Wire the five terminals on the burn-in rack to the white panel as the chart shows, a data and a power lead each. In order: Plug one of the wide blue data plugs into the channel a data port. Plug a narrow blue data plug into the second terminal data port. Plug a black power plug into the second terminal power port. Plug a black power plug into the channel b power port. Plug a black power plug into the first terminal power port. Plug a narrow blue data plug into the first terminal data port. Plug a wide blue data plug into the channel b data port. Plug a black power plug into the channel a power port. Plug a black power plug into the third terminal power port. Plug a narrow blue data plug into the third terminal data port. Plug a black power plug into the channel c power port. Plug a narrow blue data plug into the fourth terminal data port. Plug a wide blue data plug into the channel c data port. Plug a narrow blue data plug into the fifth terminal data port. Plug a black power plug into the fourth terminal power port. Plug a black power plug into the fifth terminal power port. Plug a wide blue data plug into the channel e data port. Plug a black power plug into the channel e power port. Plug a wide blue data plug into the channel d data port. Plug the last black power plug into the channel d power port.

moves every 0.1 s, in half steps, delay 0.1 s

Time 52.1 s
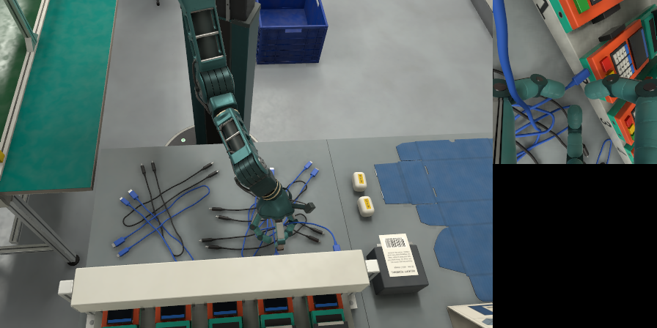C559 R530755341508578437418469451025t500480636i518511636m482510636e487696430

R503528482t500502499i498499499m502499499
R502516486t500504498i495497497m505497497
R499510492t500499500i499500500m501499500
R499504496t500502499i496498499m504498498
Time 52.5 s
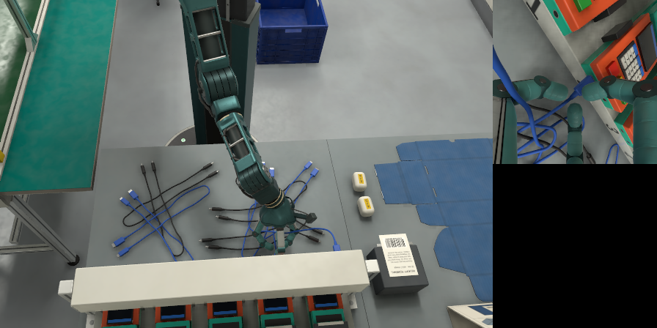C559 R530760338505577437417468454016t500483635i514508634m486508634e489693426

Rt500498502i502501503m497502503
Ri502501502m497502502
Rm497502502
hold
